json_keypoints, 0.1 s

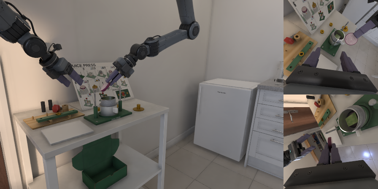R 195 24 198, 26 68 -69, -28 -63 -73, 10. L 256 173 205, 13 -69 -72, -92 -36 18, 66. Base. Camera -475 495 334, 68 -70 -24, -72 -70 1
{"right": {"points": [164.4, -57.7, 280.3, 199.6, 33.3, 208.8, 191.3, 14.2, 186.8]}, "left": {"points": [240.5, 255.4, 290.4, 217.0, 157.6, 212.1, 295.7, 188.6, 196.9]}, "base": [0.0, 0.0, 0.000]}

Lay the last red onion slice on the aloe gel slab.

{"right": {"points": [171.2, -72.3, 266.0, 217.3, 10.8, 191.4, 207.2, -6.2, 171.5]}, "left": {"points": [271.2, 252.5, 286.2, 257.8, 159.4, 200.8, 328.8, 201.2, 185.2]}, "base": [0.0, -0.1, 0.000]}
